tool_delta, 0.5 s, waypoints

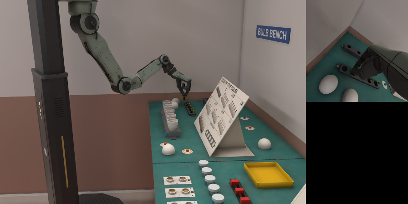R 200 507 1948, 8 100 0, 99 -8 -9, 0, tips 20 49 148, 23 64 150, 8 54 76, -14 51 68. Base. Camera 593, 0 28 96, 100 2 0

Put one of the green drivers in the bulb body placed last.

R332399443501500500500t501508497i501492497m500500500r500500500 B500500500
